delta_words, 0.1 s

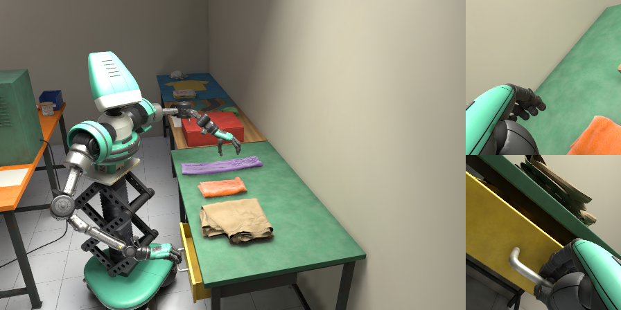R -248 1154 1295, 55 82 15, 79 -57 22, 0, tips 15 45 123, 20 59 125, 3 58 125, -13 62 122, -28 60 109. L -9 832 1761, 20 98 -2, -97 20 14, 76, tips 15 -1 125, 21 -92 126, 4 -92 126, -12 -92 122, -27 -92 108. Base. Camera 1841, 0 43 90, 100 -1 0

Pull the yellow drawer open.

R left 27 up 3 near 9 tipaway 1t503528485i500483493m501491496r500496499l501497499 L left 1 up 1 tipaway 0 close 1t500500500i500500500m500500500r500500500l500498499 B500500500
